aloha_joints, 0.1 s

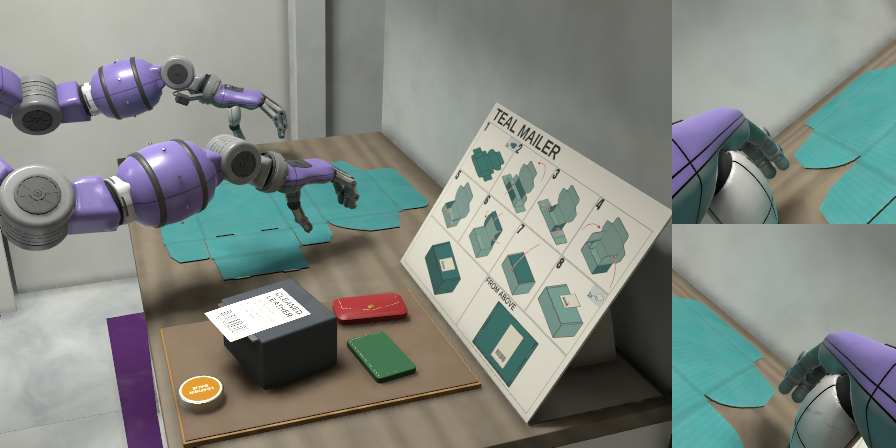R joints 85 23 -43 59 41 -36 7, 772 -162 62, 39 11 -92, 88 24 40, 63, tips 15 8 125, 21 86 126, 4 86 125, -12 86 122. L joints 76 22 -18 64 40 -46 -12, 751 230 61, 37 -10 -93, -90 23 -38, 63, tips 15 -8 124, 21 -86 126, 4 -86 125, -12 -86 122. Torso joints 377. Base. Camera 427 -1328 633, 27 86 -44, 96 -30 0
[1.325, 0.380, -0.311, 1.111, 0.694, -0.805, -0.208, 0.66, 0.015, -0.008, 0.124, 0.021, -0.086, 0.126, 0.004, -0.086, 0.125, -0.012, -0.086, 0.122, 1.491, 0.410, -0.759, 1.026, 0.714, -0.620, 0.124, 0.65, 0.015, 0.008, 0.125, 0.021, 0.086, 0.126, 0.004, 0.086, 0.125, -0.012, 0.086, 0.122, 0.377, 0.000, 0.000, 0.000]

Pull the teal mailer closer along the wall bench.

[1.376, 0.348, -0.321, 1.006, 0.720, -0.737, -0.270, 0.66, 0.015, -0.007, 0.125, 0.021, -0.086, 0.126, 0.004, -0.086, 0.125, -0.012, -0.086, 0.122, 1.489, 0.411, -0.758, 1.032, 0.707, -0.621, 0.130, 0.66, 0.015, 0.008, 0.124, 0.021, 0.086, 0.126, 0.004, 0.086, 0.125, -0.012, 0.086, 0.122, 0.377, 0.000, 0.000, 0.000]
